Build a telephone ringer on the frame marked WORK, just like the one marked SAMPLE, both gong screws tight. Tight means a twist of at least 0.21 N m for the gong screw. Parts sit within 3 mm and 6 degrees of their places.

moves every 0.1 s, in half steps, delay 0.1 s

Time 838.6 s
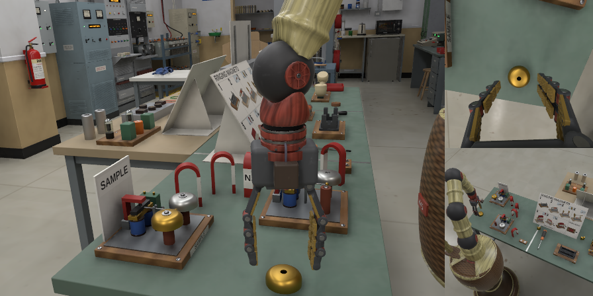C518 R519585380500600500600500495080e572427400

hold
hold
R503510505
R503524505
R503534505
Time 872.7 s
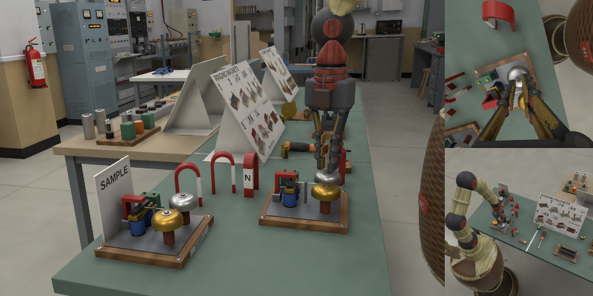C518 R553573446500600500588500452014e596409436

R508496500500382500500
R509496502500382500500
R509496504500382500500
R509498504500380500500
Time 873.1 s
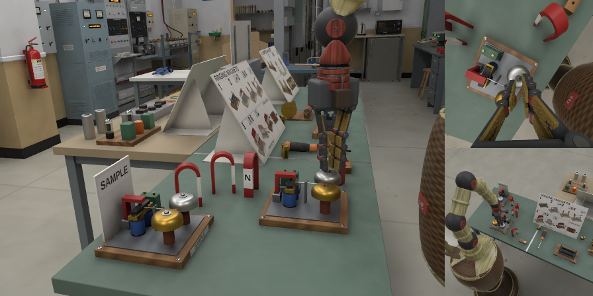C518 R554573446500600500595500532013e597409436

R507498505500390500500
R505500505500408500500
R505502505500438500500
R505504503498470500500
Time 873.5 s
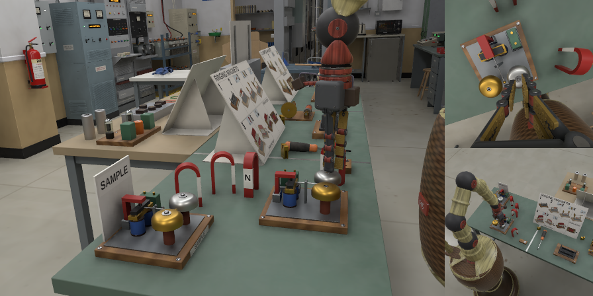C518 R555574447500600500552500586013e597409436

R502504502
hold
R502500500
hold
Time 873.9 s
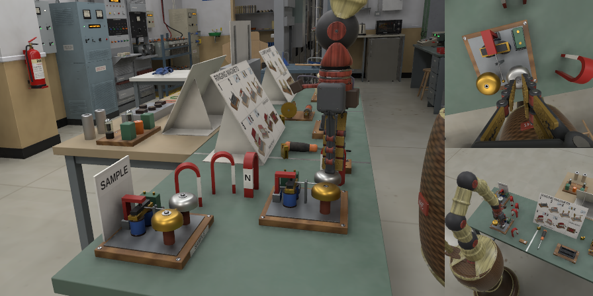C518 R555575447500600499545500589014e596410437

hold
hold
R502498502500500500487
hold
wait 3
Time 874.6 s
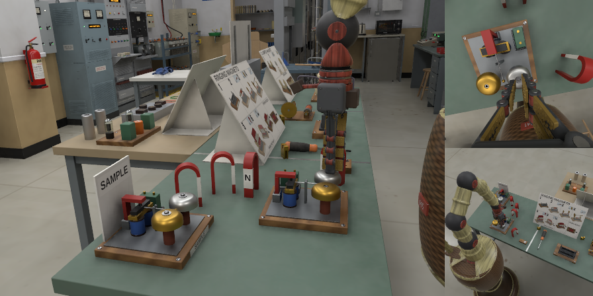C518 R555575447500600500545500589011e596410437

hold
hold
hold
R502498500500504500500
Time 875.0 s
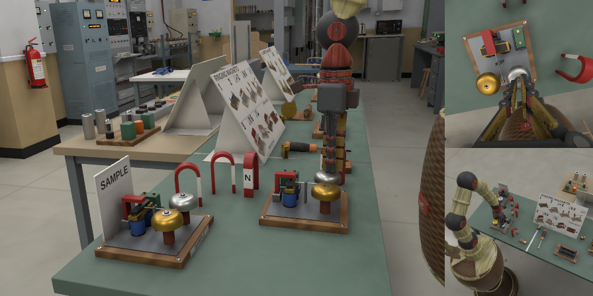C518 R555575447500600500545500589007e596410437

R502498500500526500500
R500498498500556500500
R499498496500586500500
R497498496500606500500
